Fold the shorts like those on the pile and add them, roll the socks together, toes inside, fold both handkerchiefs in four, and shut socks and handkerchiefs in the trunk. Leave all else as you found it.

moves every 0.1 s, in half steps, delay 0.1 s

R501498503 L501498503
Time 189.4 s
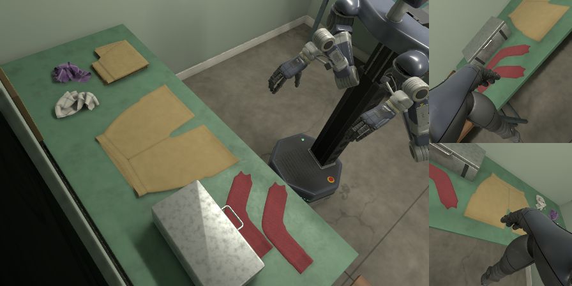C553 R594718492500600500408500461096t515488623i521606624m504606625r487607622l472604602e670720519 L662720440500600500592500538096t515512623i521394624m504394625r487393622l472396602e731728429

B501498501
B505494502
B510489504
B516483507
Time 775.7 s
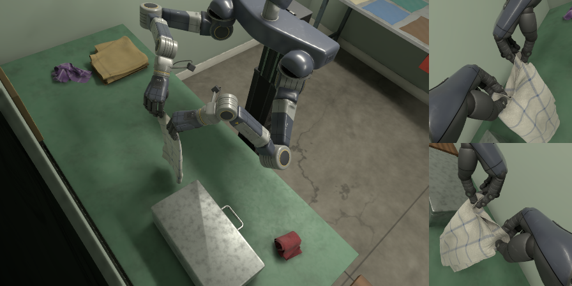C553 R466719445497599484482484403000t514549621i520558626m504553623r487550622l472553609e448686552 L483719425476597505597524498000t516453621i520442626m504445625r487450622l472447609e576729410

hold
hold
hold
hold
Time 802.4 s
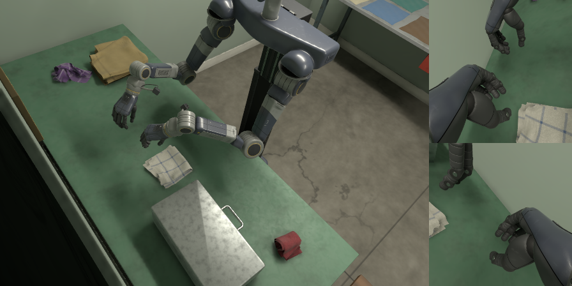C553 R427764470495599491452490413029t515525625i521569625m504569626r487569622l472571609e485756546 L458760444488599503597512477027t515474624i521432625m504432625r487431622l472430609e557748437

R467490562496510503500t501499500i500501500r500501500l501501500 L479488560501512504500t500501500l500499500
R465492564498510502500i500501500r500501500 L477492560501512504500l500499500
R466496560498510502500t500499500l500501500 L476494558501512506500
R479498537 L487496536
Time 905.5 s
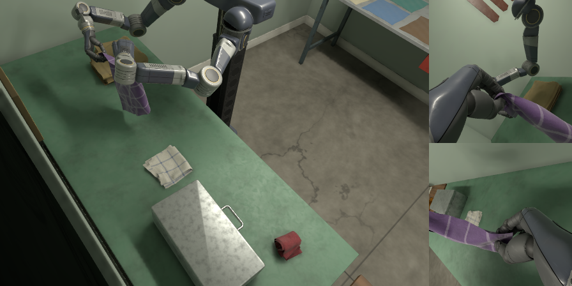C553 R394733540586536465451544425000t516547621i522556625m504556624r488553622l473554609e417744619 L429699498472580554503557418000t513452622i520445625m504444625r487450622l473447609e509695468

R483462501498508524500 L499512483513488506500e506544502
R486466498498510524500 L500514482515488504500e507536501
R490470497499510526500 L499516483515488504500
R494472495499510526500 L499520483513488506500
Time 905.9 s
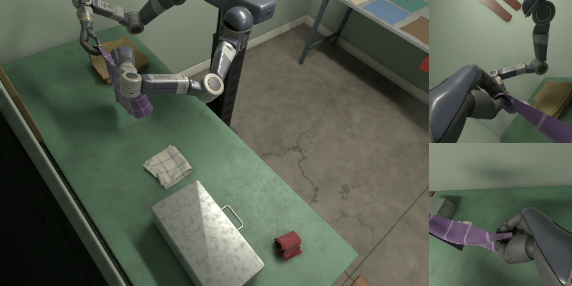C553 R390726540575551458439532428000t516547621i522556625m504556624r488553622l473554609e414741620 L427702494464572559507566425000t513452622i520445625m504444625r487450622l473447609e512703468

R494474492497510526500 L499524483513490506500
R494476492497510526500 L499528483513490506500e501546511
R492476494498508524500 L497532485513488506500
R492478494498508524500 L497536485513488506500
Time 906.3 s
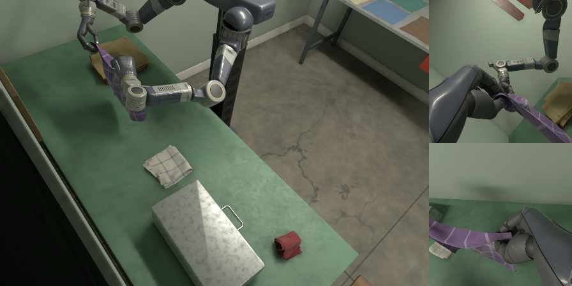C553 R387721538561564453428518432000t516547621i522556625m504556624r488553622l473554609e413740621 L426707490456564563510573433000t513453622i520445625m504444625r487450622l473447609e514712469

R494480492498510524500 L497536485513490506500
R494484492498510524500 L499540483513490506500
R495486493498510524500 L500538484513488506500
R498492496498506514500 L499524492
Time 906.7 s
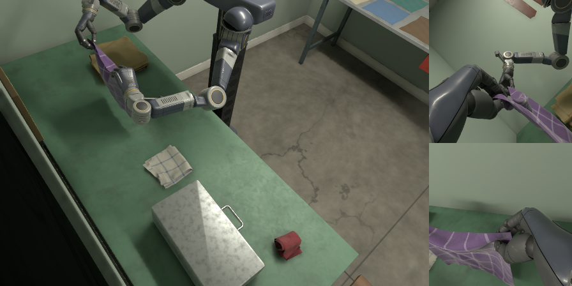C553 R385718536545573448422503437000t516547621i522556625m504556624r488553622l473554609e413739621 L425716487448555565512580442000t513453622i520445625m504444625r487450622l473447609e516721472

hold
hold
L503498503500500500500
hold
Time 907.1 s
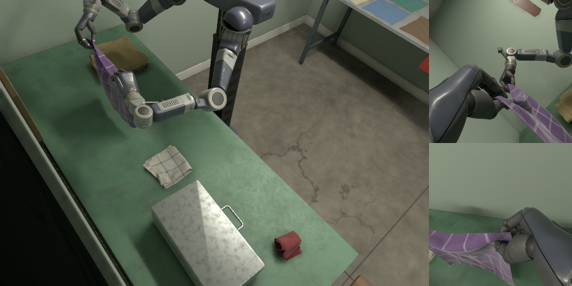C553 R384717535541574447421500439000t516547621i522556625m504556624r488553622l473554609e413739621 L424718486446553565512582444000t513452622i520445625m504444625r487450622l473447609e517724473

R502498501
hold
hold
hold
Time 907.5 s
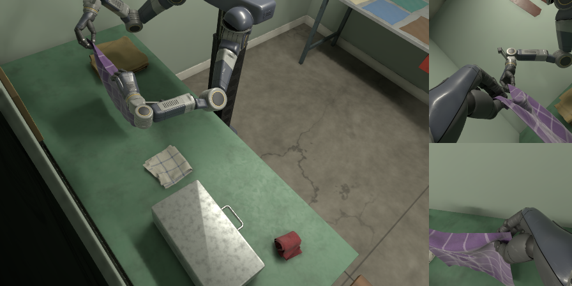C553 R384717535541574447421500439000t516547621i522556625m504556624r488553622l473554609e413739621 L425717486446553565512582444000t513452622i520445625m504444625r487450622l473447609e517724473

hold
hold
hold
hold
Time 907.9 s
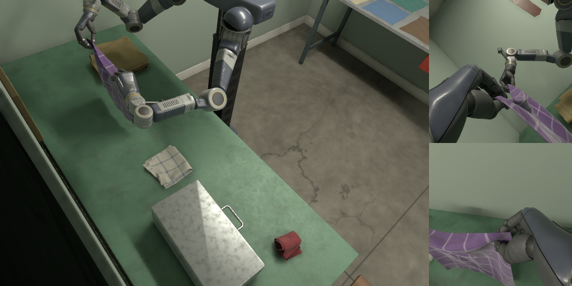C553 R384717535541574447421500439000t516547621i522556625m504556624r488553622l473554609e413739621 L425717486446553565512582444000t513452622i520445625m504444625r487450622l473447609e517724473

hold
hold
hold
hold
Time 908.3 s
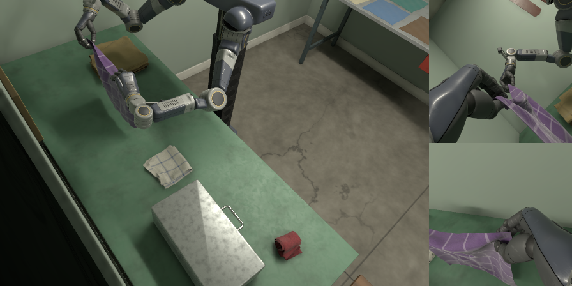C553 R384717535541574447421500439000t516547621i522556625m504556624r488553622l473554609e413739621 L425717486446553565512582444000t513452622i520445625m504444625r487450622l473447609e517724473

hold
hold
hold
hold
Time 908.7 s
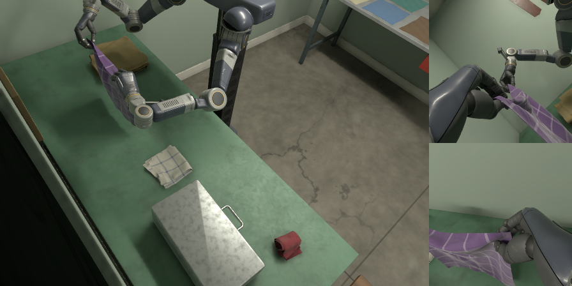C553 R384717535541574447421500439000t516547621i522556625m504556624r488553622l473554609e413739621 L425717486446553565512582444000t513452622i520445625m504444625r487450622l473447609e517724473

hold
hold
hold
hold
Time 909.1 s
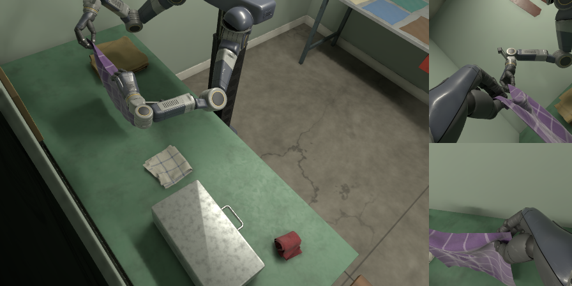C553 R384717535541574447421500439000t516547621i522556625m504556624r488553622l473554609e413739621 L425717486446553565512582444000t513452622i520445625m504444625r487450622l473447609e517724473

hold
hold
R486512498497500503500 L491512492
R473526495495500506500 L482526485
R474534497495502506500 L482530487499502502500
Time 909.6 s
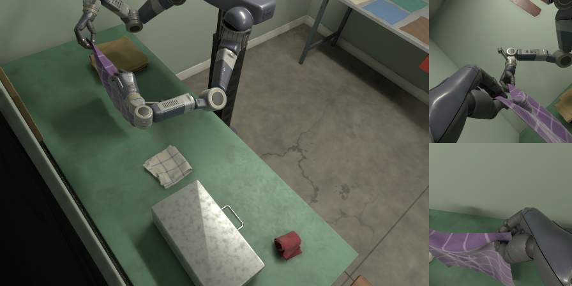C553 R383718535540574446421499439000t516547621i522556625m504556624r488553622l473554609e413740621 L424719485446553566512582444000t513452622i520445625m504444625r487450622l473447609e516723473

R484532500495502506500 L490530494
R498530506495500506500 L502532501499500502500
R509530511494500508500e530526515 L514532509499500502500e505510504
R521530515495502506500 L521530515499502502500e517516504
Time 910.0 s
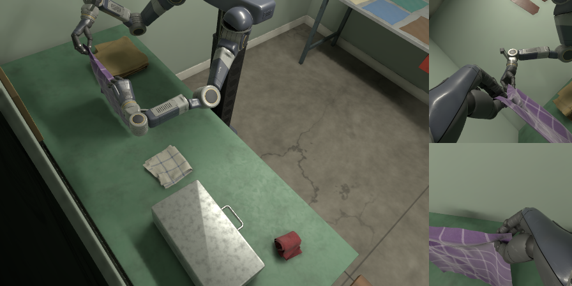C553 R378726535537574444421493439000t516547621i522556625m504556624r488553622l473554609e418745622 L421726483446553566511582443000t513452622i520445625m504444625r487450622l473447609e511723475

R526530519496500507500 L526530519497502503500e520522504
R526530519498500506500 L524530521e525526505
R523530519497500503500 L523528519
R523530519497500503500 L523528519498500499500l500501500
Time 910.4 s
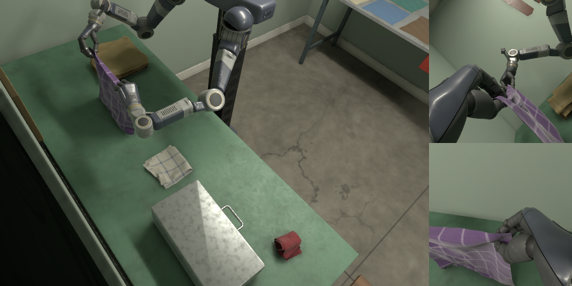C553 R383733538533574441421487440000t516547621i522556625m504556624r488553622l473554609e427752625 L425733487446553566509581442000t513452622i520445625m504444625r487450622l473447609e517728475

R524528521499500504500 L523528519497502500500
R526526519499500504500 L526528519497502500500
R526526519499500504500 L526526519
R524526521499500504500 L524524521497500500500
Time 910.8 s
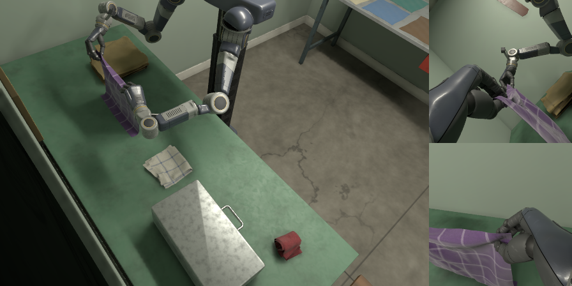C553 R388739542531574440421484440000t516547621i522556625m504556624r488553622l473554609e437758627 L430739490447554565509580441000t513452622i520445625m504444625r487450622l473448609e522734477

R526526522499500504500 L524526521496502499500
R526526522499500504500 L526526522
R524526521497498503500 L526524522497502500500e525514508
R524526521497498503500i498486494 L526524522496502499500
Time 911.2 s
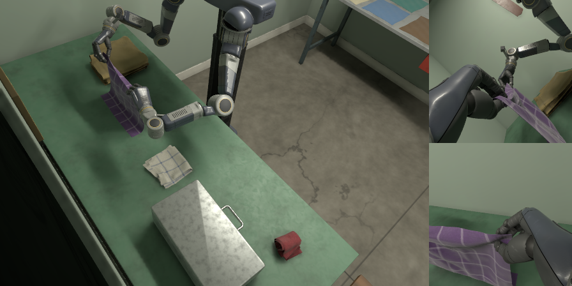C553 R393745546528574439422481441000t516547621i522556625m504556624r488553622l473554609e449763626 L435745495447555565509579439000t513452622i520445625m504444625r487450622l473448609e528739480

R526526522499500504500 L524524521
R526526522499500504500 L524524521497502500500
R526524522499500504500 L526524522496502499500
R526524522 L526524522
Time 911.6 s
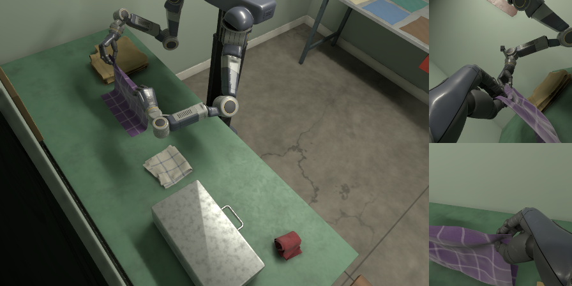C553 R398751551526574438423477441000t515547621i521556625m504556624r488553622l473554609e461766624 L441751499448557564508578437000t513452622i520445625m504444625r487450622l473448609e533743483

R526524522497500503500 L526524522497500497500
R526526522497500503500 L526524522495500496500
R526526522499500504500 L524524521495500496500e525512513
R526524522 L524524521495500496500e527512515
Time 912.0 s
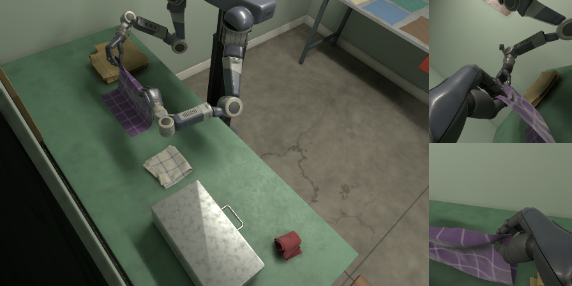C553 R404757555524574437423475441000t515547621i521556625m504556624r488553622l473554609e474767619 L446756504450560562510575435000t514452622i519444625m504444625r487450622l473448609e539747487

R524524521497500503500 L526524522497498495500e526514519
R526524522497500503500 L526522522498498496500e524514521
R526526522499500504500 L526524522498500496500
R526526522 L526524522497500495500
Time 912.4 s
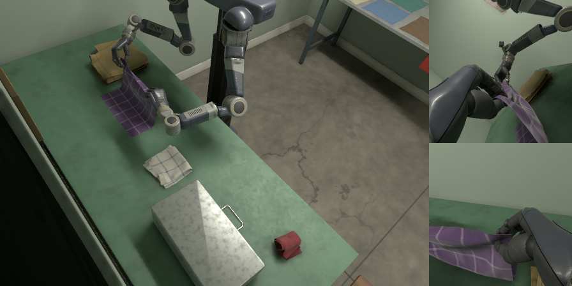C553 R409762559522573436424472442000t515547621i521556625m504556624r488553622l473554609e486765613 L451762508451563560513574434000t514452622i519444626m504445625r487450622l473448609e545750491

R526524522499500502500 L526522522497500495500
R526524522497500503500 L526522522495498496500
R526524522 L526522522495498496500
R528524523500500503500 L526522522497498495500
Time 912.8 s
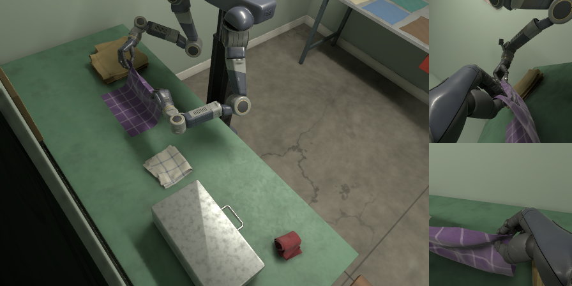C553 R414768564520573435424469443000t515547621i521556625m504556624r488553622l473554609e495762608 L457768512452566558516571432000t514452621i519444626m504445624r487450622l473448609e550754497

R528522523499500504500e527482471 L526522522496498492500e523510525
R526522522 L528522523e523508525
R526524522499500502500 L528522523497498495500
R528524523497500503500 L526522525495498493500
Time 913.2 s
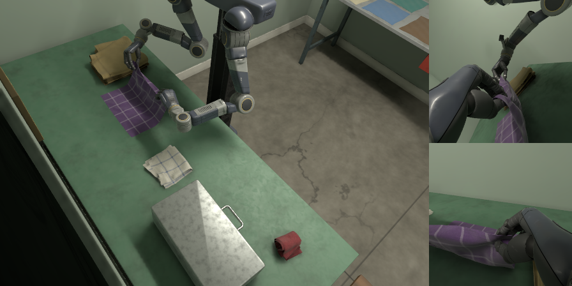C553 R420773568518573434425467443000t515547621i521556625m504556624r488553622l473554609e502758602 L463773517454569556520569431000t514451621i519443626m504445625r487450622l473448609e555756503

R529522525 L526520525495498493500
R526520525499498504500 L526520525497498495500
R526522525 L528520523498498493500
R528522523499500502500 L528520523498498493500
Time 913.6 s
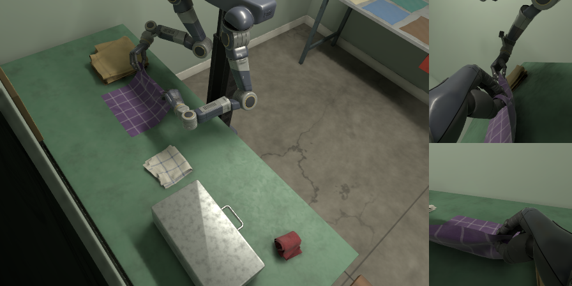C553 R426778573516573433426464443000t515547621i521556625m504556624r488553622l473554609e506755598 L468778522456573553524566429000t514451621i519443626m504445625r487450622l473448609e559759512

R526520522497500503500 L525518523497500495500e519502527
R515512513 L514512514
R506504505500500500500 L506504505498500499500
hold
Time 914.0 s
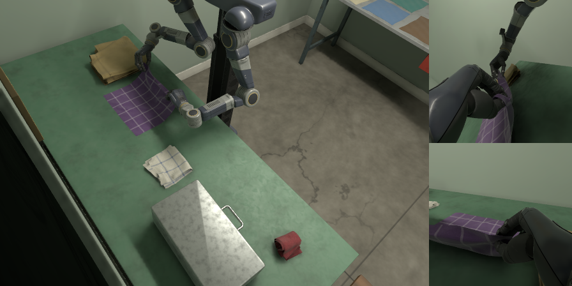C553 R431782577515572432426462444000t515547621i521556625m504556624r488553622l473554609e508753596 L473782526458575551527564428000t514451621i519443626m504445624r487450622l473448609e562760518

hold
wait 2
L500498503
R497500503
hold
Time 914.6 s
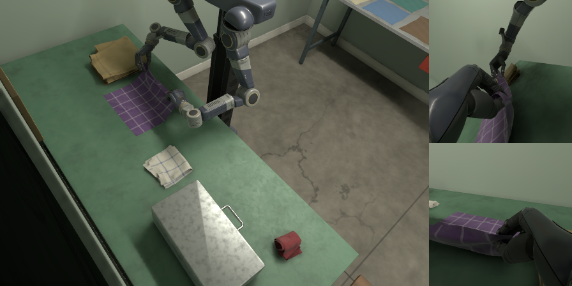C553 R431782577515572433426463444000t515547621i521556625m504556624r488553622l473554609e508753596 L473782526459575551528564428000t514451621i519443626m504445624r487450622l473448609e562760518

hold
hold
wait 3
R491490492505502497500 L491492492501498498500
R480482483512502492500 L480486483503496500500
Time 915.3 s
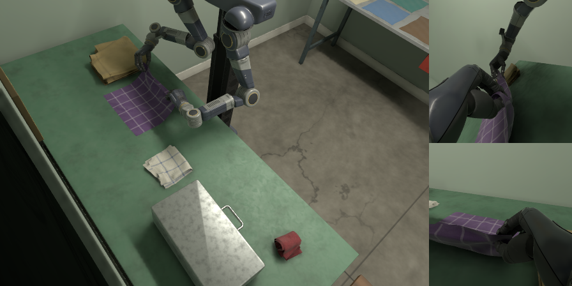C553 R430782577515572433426463444000t515547621i521556625m504556624r488553622l473554609e508753596 L473782526459575551528564428000t514451621i519443626m504445624r487450622l473448609e562760518

R476480479515502489500 L476484479504494498500
R476482479515502489500 L474484478504494498500
R474484481513502490500 L474488478504494498500
R474488481513502490500 L476490479
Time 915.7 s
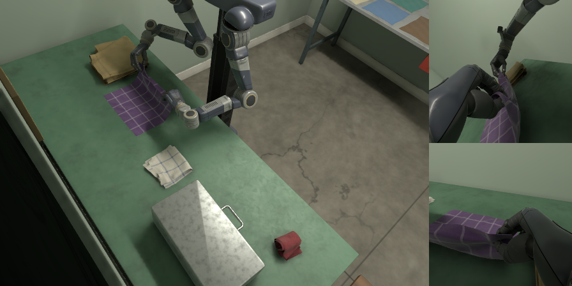C553 R426779573520578440423474441000t515547621i521556625m504556624r488553622l473554609e506755600 L468779521458575552531565431000t514451621i519443626m504445624r487450622l473448609e559760514

R474492478516500487500 L476492479501496498500
R472494477516500487500 L474494478503494497500
R471496478514502486500 L474498478503494497500
R471496478516502484500 L474496478503494497500
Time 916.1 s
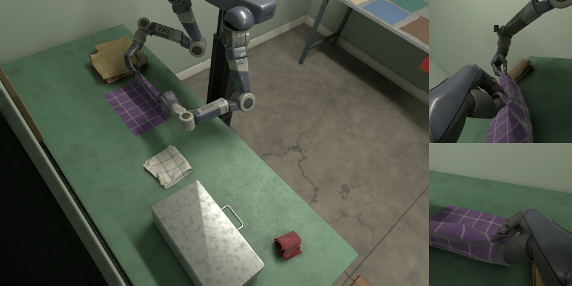C553 R420777568527582449421488439000t515547621i521556625m504556624r488553622l473554609e498761607 L462777516458574552535566434000t515451621i519443626m504445624r487450622l473448609e555758507

R471496478517500486500i499485494 L476496479503494497500
R472496477517500486500 L474498481e486488473
R476498479517502486500 L476498482501496498500e486488473
R477498481516504487500 L480498483503494497500e487490478
